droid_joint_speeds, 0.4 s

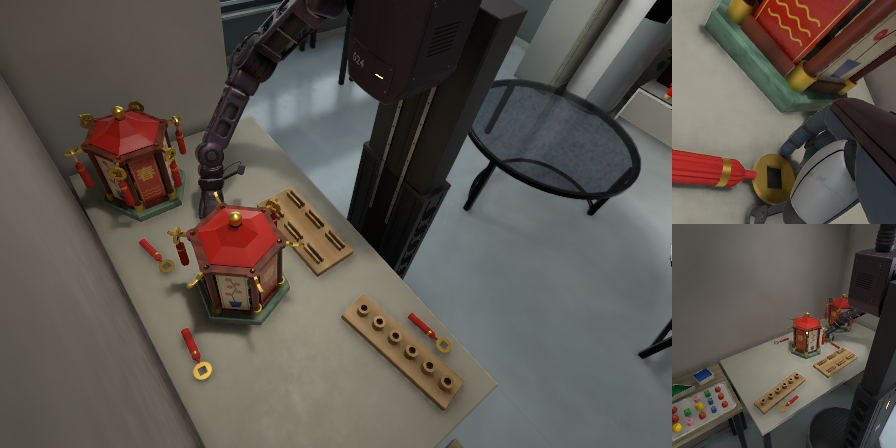R joints 22 36 -62 61 98 -27 -74, 399 -171 14, 0 0 -100, 49 87 0, 32, tips 12 9 104, 13 70 105, 5 36 62, -8 34 56, -18 33 50. Torso joints 882. Base. Camera 632 480 910, -45 -43 -78, -79 60 12

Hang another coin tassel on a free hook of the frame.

[0.00, 0.00, 0.00, 0.00, 0.00, 0.00, 0.00, 0.78, 0.000, 0.017, 0.000, 0.000, -0.020, 0.000, 0.000, 0.000, 0.000, 0.000, 0.000, 0.000, 0.000, 0.000, 0.000, 0.000, 0.000, 0.000, 0.000]
